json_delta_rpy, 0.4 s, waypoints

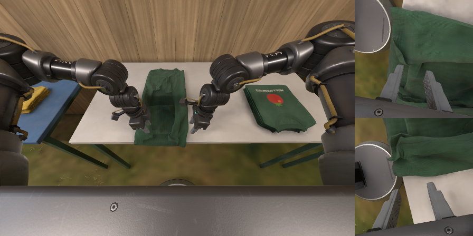R 406 -70 104, 0 24 -97, 100 0 0, 43. L 417 145 80, 0 -17 -98, 100 0 0, 35. Base. Head 0 55. Camera 122 0 580, 57 0 -82, 0 -100 0

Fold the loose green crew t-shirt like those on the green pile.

{"right": {"position": {"x": -2.3, "y": -7.1, "z": -1.4}, "rotation": {"roll": 0.0, "pitch": 0.0, "yaw": -0.1}}, "left": {"position": {"x": 2.6, "y": -49.5, "z": -16.0}, "rotation": {"roll": 2.2, "pitch": -0.4, "yaw": 0.0}}}
